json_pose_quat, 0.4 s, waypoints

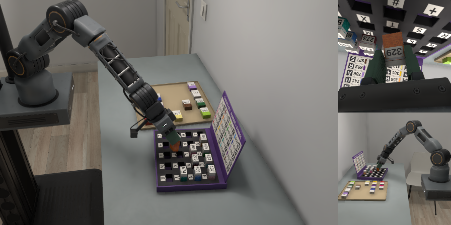R 552 -333 101, 49 -11 -86, -19 96 -23, 33. Base. Camera 383 -1138 804, 15 79 -59, 98 -18 2
{"arm": {"position": [0.552, -0.333, 0.101], "rotation": [0.245, -0.121, 0.958, -0.088], "gripper": 0.033}, "base": [0.000, 0.000, 0.000]}

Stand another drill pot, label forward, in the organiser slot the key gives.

{"arm": {"position": [0.545, -0.395, 0.093], "rotation": [0.334, 0.000, 0.942, -0.039], "gripper": 0.030}}
